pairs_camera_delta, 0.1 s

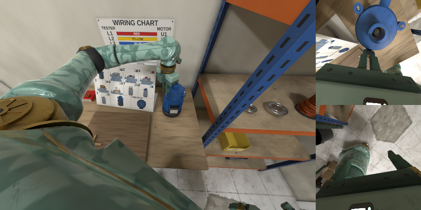R 350 454 409, 1 65 76, 73 52 -44, 110. L 43 -77 560, 0 64 77, 58 63 -53, 9. Base. Head 36 50. Camera 592, 0 -64 -77

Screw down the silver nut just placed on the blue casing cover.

R: position x=+0 y=+0 z=+0 | L: position x=-1 y=-1 z=+1 rotation rx=+0.0 ry=+17.2 rz=+20.5 grip=-9
